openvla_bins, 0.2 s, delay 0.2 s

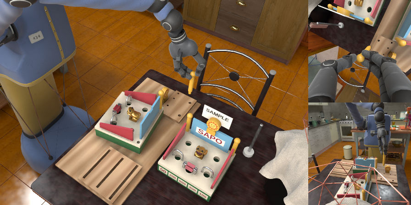R 160 -124 1237, 37 64 68, -89 2 46, 12, tips 0 -19 177, 15 15 179, -15 17 178. Base. Camera 1139, 3 -67 -74

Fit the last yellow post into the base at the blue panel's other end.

107 142 100 128 127 127 0 128 128 128 128 128 128 128 128 128 128 128 128
